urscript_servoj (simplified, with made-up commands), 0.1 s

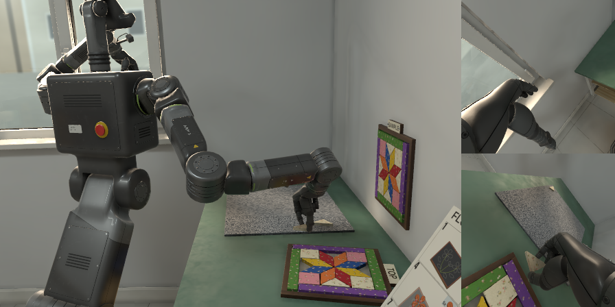R joints -49 35 68 87 92 -90 -92, 65 -614 70, 0 -7 -100, 77 64 -5, 18, tips 15 23 125, 15 69 125, 7 44 71, -10 40 63, -22 39 57. L joints 103 50 -57 119 83 -109 64, 386 199 478, 0 0 -100, -100 0 0, 96, tips 15 12 123, 21 -106 124, 4 -106 125, -13 -107 122, -28 -104 102. Torso joints 365. Base. Camera -929 -822 527, 89 39 -23, 39 -92 -4
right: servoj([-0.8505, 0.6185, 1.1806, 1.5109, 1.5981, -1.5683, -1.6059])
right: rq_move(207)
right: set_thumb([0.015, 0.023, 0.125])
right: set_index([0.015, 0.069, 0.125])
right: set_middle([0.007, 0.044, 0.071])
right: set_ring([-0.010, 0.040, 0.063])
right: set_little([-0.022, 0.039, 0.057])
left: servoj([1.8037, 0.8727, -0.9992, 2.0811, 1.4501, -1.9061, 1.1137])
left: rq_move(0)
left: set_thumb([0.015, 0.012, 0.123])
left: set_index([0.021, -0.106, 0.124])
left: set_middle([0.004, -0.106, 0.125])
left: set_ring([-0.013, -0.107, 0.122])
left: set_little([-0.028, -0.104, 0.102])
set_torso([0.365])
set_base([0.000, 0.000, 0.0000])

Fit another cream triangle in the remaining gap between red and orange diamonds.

right: servoj([-0.8371, 0.6090, 1.2491, 1.3809, 1.5457, -1.4776, -1.5212])
right: rq_move(247)
right: set_thumb([0.015, 0.027, 0.124])
right: set_index([0.015, 0.066, 0.125])
right: set_ring([-0.010, 0.041, 0.063])
right: set_little([-0.021, 0.039, 0.058])
set_base([0.000, 0.000, -0.0002])
